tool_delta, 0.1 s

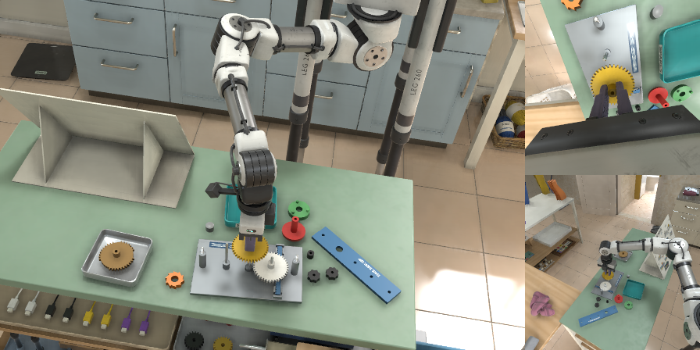R 35 1038 805, -1 100 0, 5 0 100, 15. Base. Camera 2008, 4 72 69, 100 -6 0

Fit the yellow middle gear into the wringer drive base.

R500500508500500500485
